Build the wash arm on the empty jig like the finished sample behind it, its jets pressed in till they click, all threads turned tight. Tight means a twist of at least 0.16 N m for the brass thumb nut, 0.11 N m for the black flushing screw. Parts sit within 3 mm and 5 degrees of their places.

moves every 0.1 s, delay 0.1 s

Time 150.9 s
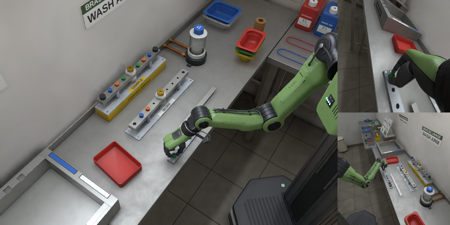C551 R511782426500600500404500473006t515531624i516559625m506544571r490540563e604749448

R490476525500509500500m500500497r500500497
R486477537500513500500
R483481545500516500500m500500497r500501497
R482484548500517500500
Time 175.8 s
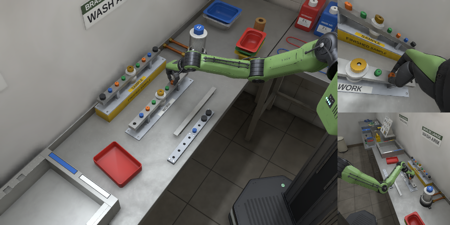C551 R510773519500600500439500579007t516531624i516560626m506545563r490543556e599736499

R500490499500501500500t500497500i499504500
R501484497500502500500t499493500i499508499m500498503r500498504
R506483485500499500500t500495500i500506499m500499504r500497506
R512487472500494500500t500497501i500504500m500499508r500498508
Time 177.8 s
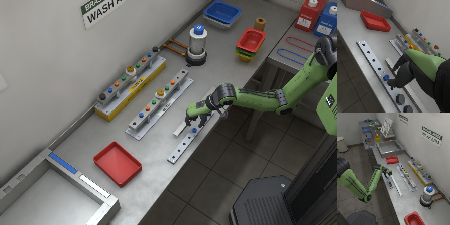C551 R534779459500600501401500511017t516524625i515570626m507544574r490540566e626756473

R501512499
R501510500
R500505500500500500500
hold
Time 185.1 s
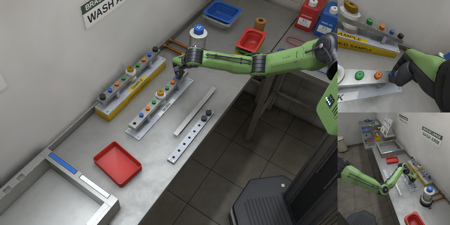C551 R517773528500600500456500590004t515534624i516560625m507544563r490544556e602734504

Rt504534483m500501500
Rt503527489i505473488
R500500500t501509497i502490497m499500500
Rt500499500i500501500m500499500
Rt500498500i500502500
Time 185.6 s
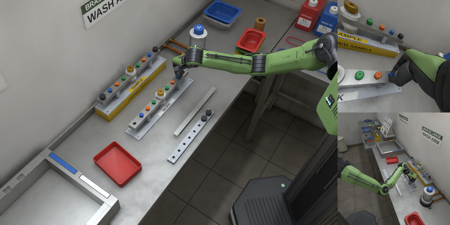C551 R517773528500600500456500590005t515533624i516561626m507545563r490544556e602734504

R500498499t500498500i499503500
R500490499500502500500t500497500i499504500
R502482497500503500500t500489500i499512500m500501504r500498504
R511483486t500489500i500510500m500499504r500499505
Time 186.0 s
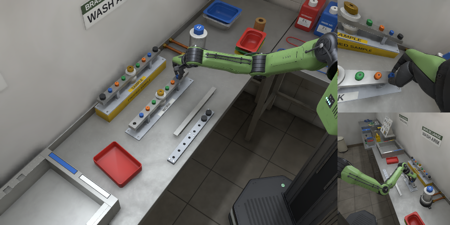C551 R517771528500600500457500590009t515530624i515564626m507544563r490544556e602734504

R521489473500499500500m499498508r500499505
R529497463500495499500m499499507r500499505
R533504459500490499500m499500506r500499504
R533509458500486500500m500501503r500498504
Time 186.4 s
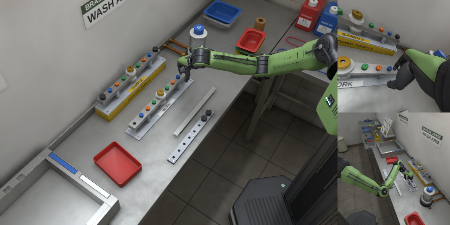C551 R524766518500600500456499590024t515520624i515574626m506543571r490542562e607737505

R531511459500483500500r500499502
R529512461499482499500
R526512464499482499500m500500501
R523512467500482499500
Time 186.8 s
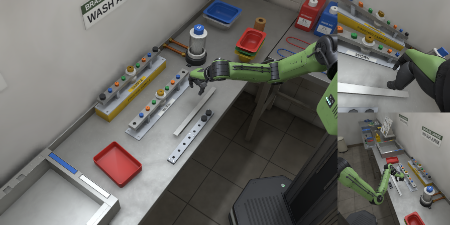C551 R538770501500600501436499577025t515519624i515575626m506543574r490540566e622744503

R521512470500482500500
R518513475500484500500
R516513479500486500500
R512514483499489500500
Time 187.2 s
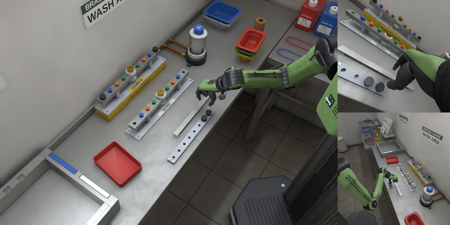C551 R547775489500600501418500558025t515519624i515575626m506543574r490540566e634748501

R508516487499491500500
R504516492500493500500
R502515497500495500500
R501513499500497500500
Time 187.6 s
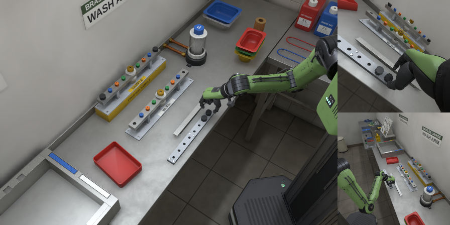C551 R551781483500600500411500545025t515519624i515575626m506543574r490540566e641749498

R500510500
R500505500500499500500
hold
hold
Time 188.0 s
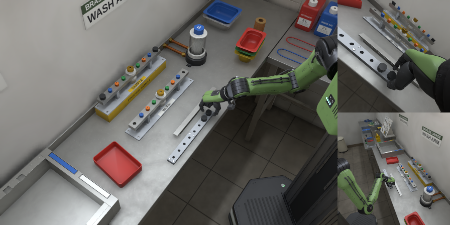C551 R551785483500600500410500543025t515519624i515575626m506543574r490540566e643749498

R500500499t500504500i500494499
R501500499t500505500
Ri500494500
Rt500504500i500496500
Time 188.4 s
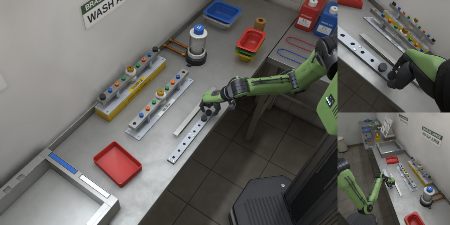C551 R551785483500600500409500542019t515523624i515570625m506543574r490540566e643750497

Rt500503500i500496500
Rt500504500i500495500
Rt500504500
Rt500499500i499500500
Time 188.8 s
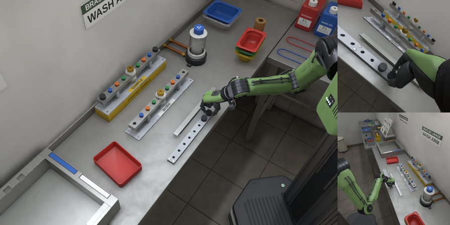C551 R551785483500600500409500542014t515526624i515566626m506543574r490540566e643749497

Rt500505499i500495499m500500499
R500499500t501510498i502490497m500500497r500500497
R500491500500502500500t501515496i502486496
R499483501500504500500m500500497r500500497
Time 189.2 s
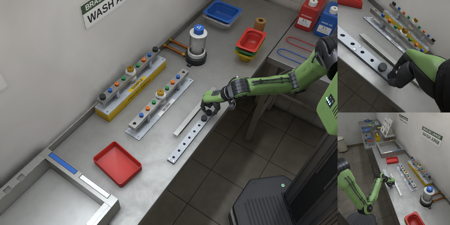C551 R552785483500600500410500543012t515527624i516565625m506543572r490540564e643749497

R496479507500508500500t501515496i502486496m500500497r500500497
R492479514500513500500m500500497
R489482520500516499500m500500497r500500497
R488484524500518499500m500500497r500501497
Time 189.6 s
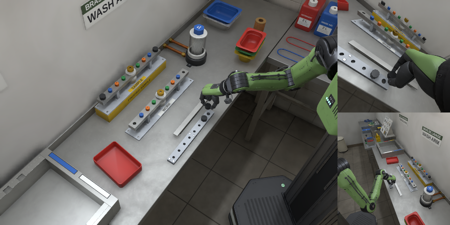C551 R549776487500600500417500555011t515528624i516564625m506543569r490540561e638748500

R487486525500518500500
R487488526500518500500m500500497r500501498
R487489526500518500500
R486489527500518500500m500500497r500501498
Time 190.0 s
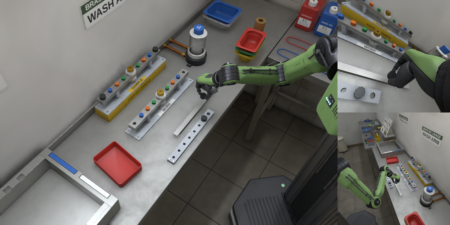C551 R544771498500600500435500576011t515528624i516564625m506543565r490541558e628745503

R486489528500518500500
R486489529501518500500
R485490530500518500500m500502499r500501499
R484490532500518500500
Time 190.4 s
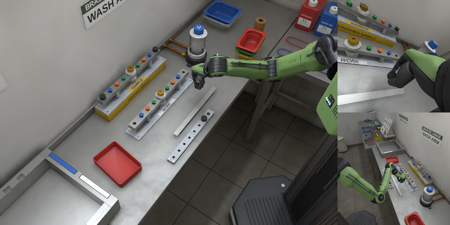C551 R537766509500600500458500591011t515528624i516564625m506544563r490542556e618741506

R483489535501517500500
R482489537501516500500
R483491537501513500500
R484494533500509500500
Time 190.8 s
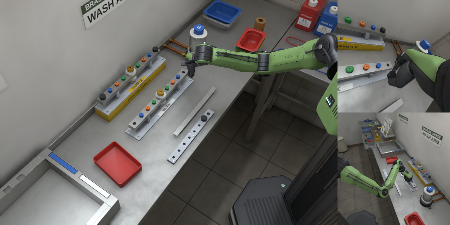C551 R530762525500600500482500598012t515528624i516564625m506545562r490543555e607735507

R486498528501505501500
R489502523501502501500
R494506515
R497509508500499500500
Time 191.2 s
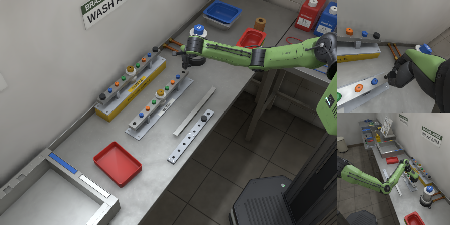C551 R524762536500600500488500599012t515528624i516564625m506545562r490543555e600729509

hold
R500502500500499500500
hold
hold
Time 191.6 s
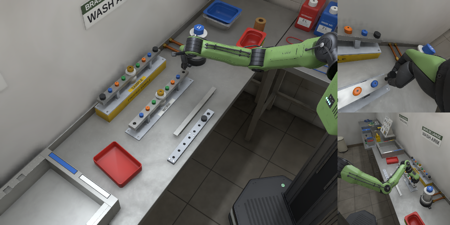C551 R523764537500600500487500599012t515528624i516564625m506545562r490543555e600729509

hold
R500502500
R500504500500499500500
R500506500
R501506500
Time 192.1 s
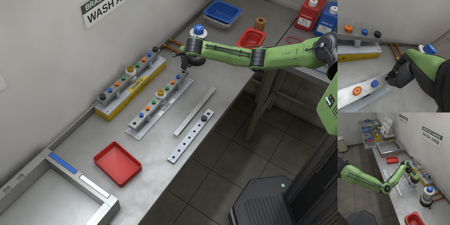C551 R523765537500600500486500599012t515528624i516564625m506545562r490543555e600730509

R501505500500499501500
R500505500
R500505501500499500500
R500506500
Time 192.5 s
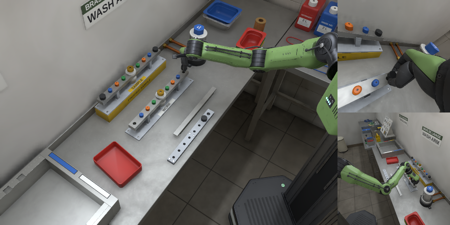C551 R524768538500600500485500599012t515528624i516564625m506545562r490543555e601730509

R500505500500499500500
R500505500
R500504500500499500500
R500503500500499500500
